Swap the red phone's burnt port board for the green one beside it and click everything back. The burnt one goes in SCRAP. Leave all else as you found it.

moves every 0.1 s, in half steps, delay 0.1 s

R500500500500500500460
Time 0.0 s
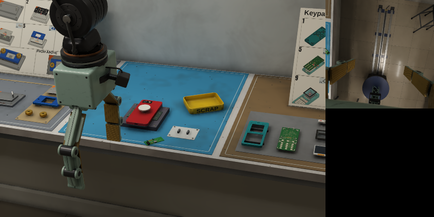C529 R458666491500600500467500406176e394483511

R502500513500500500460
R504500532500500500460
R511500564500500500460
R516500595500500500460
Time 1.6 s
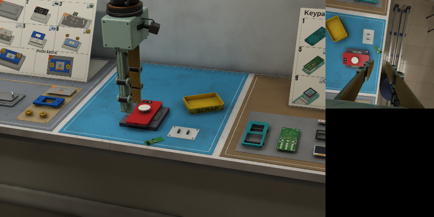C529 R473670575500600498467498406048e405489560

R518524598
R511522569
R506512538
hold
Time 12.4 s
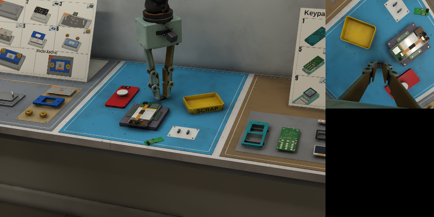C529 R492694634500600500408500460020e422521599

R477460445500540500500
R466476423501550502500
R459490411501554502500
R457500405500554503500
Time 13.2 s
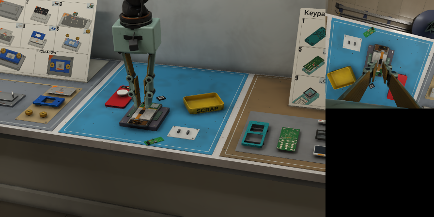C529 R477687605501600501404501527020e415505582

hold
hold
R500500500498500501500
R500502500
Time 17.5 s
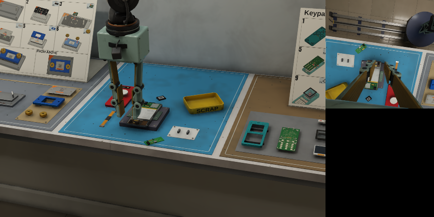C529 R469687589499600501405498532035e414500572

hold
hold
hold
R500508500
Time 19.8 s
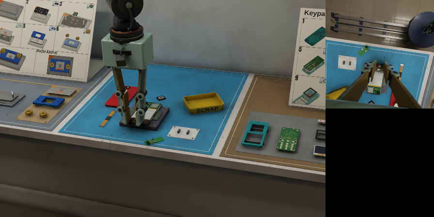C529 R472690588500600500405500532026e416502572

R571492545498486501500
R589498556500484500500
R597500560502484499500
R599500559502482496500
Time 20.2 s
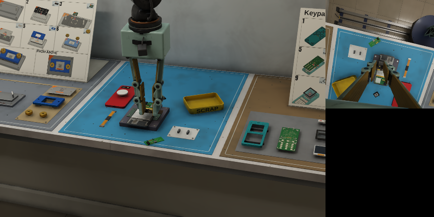C529 R485687596499600499403499523026e420508576

R600502560502482496500
R600502560502482496500
R597502560504482495500
R593502558502484493500
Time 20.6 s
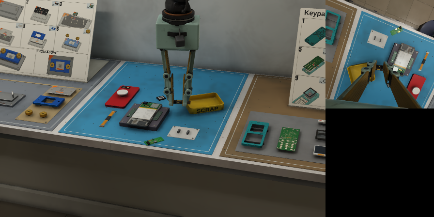C529 R507687609497600499400497509026e429521582

R572508543502488493500
R547512527502490493500
R521508512504494495500
R505504504
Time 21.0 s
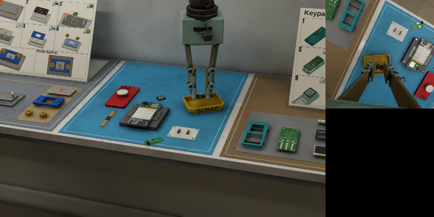C529 R523688618498600499400498499026e435533587

hold
hold
R500512500
R500526500
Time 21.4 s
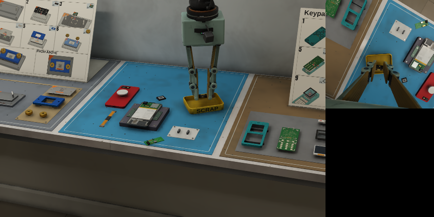C529 R523689619500600500400500498026e435532587

R500532500
R500524500
R500514500
R500508500500498500510
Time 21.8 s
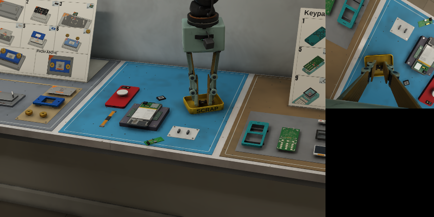C529 R523694619500600500400500498026e437536588

R500502500500498500505
hold
hold
hold
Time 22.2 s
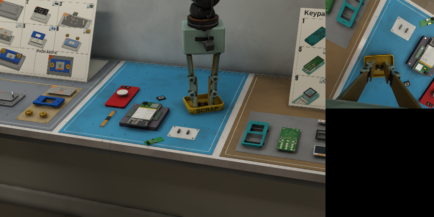C529 R523695619500600500400500497032e437536588

hold
R500484500
R499468498500500500504
R492460489500496500500
R482468476500492500500
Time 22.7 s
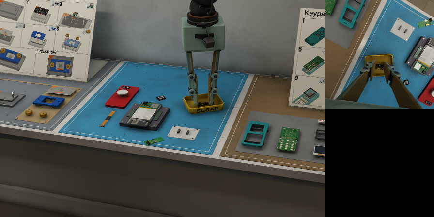C529 R523692619500600500400500497032e436534587

R465480449500488500500
R446492423500484500500
R436498411500480500500
R435498409500480503500
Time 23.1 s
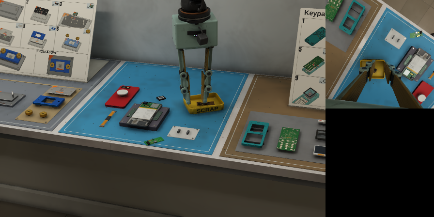C529 R516687608501600500401501488036e431524581

R435498409498480504500
R435500409498478504500
R435498409498478504500
R435500409498480504500
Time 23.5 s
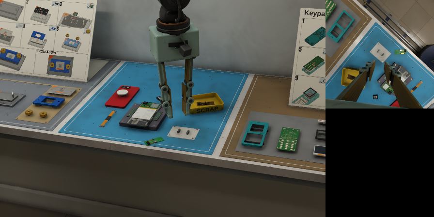C529 R501687589502600501404502473036e426512570

R438502414497482502500
R444504422497484502500
R462512449496486505500
R482520476496492505500
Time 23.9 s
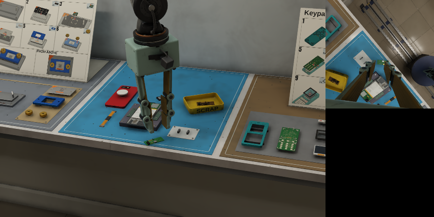C529 R488688570502600501409503459036e421505559

R495518494
hold
hold
hold
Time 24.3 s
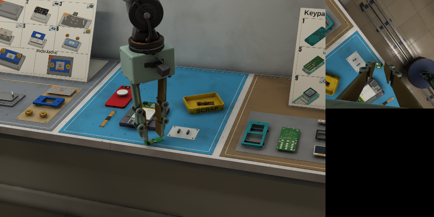C529 R485690567500600500410500456036e423506557

R503512500
R503524500
R502526499
R500518500
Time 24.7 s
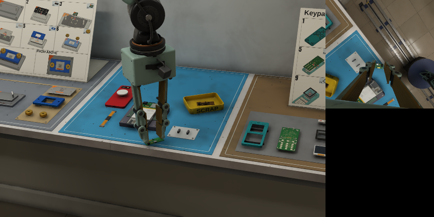C529 R485693567500600500410500456036e424508558

R500512500
R500512500
R500508500
R500504500
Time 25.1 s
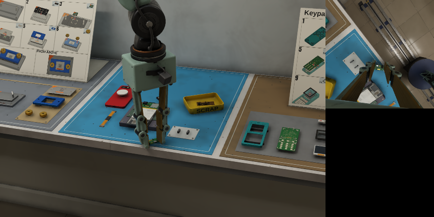C529 R485696567500600500410500456036e426510558

hold
hold
R500504500500500500464
hold
hold
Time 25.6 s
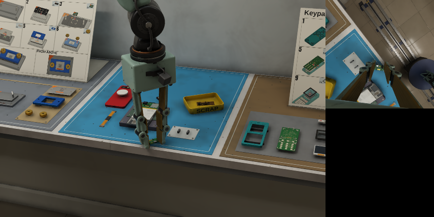C529 R485696567500600500410500456033e426510558

hold
hold
hold
R500490500
R498476501500506500500
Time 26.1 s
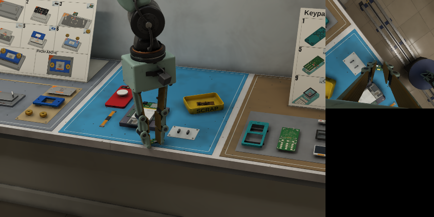C529 R485696567500600500410500456026e426510558

R490460513500522500500
R480456527500538500500
R466468548498548501500
R455486566500556503500
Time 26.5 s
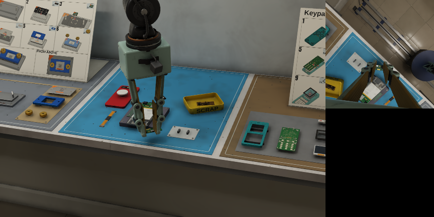C529 R482688571501600500403501475026e421505559

R450496574500558503500
R453502567501556502500
R467510547503550500500
R482516523504542502500
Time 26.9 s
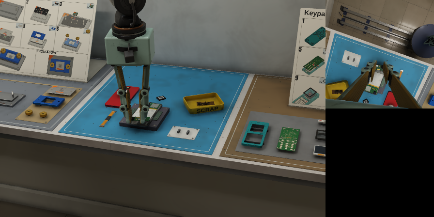C529 R473688586501600498402501518026e415501570

R495512506504524502500
hold
R500500500
R500502500500500500500
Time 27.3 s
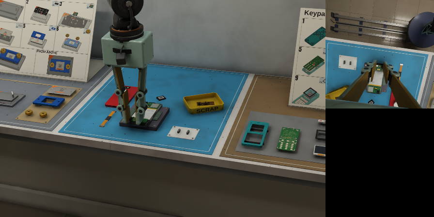C529 R471690588500600500405500532026e416502572

hold
hold
R500502500
R500506500
R500508500
